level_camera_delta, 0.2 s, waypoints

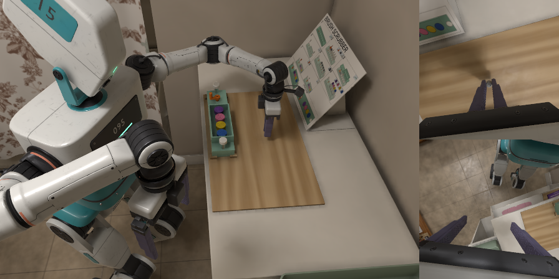R -104 642 349, 0 100 0, 42 0 91, 128. L 191 874 850, 0 100 0, -4 0 -100, 16. Base. Camera 926, -2 73 68, 100 2 0

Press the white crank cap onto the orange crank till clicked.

R500500500 L464461538500500501484 B500500500
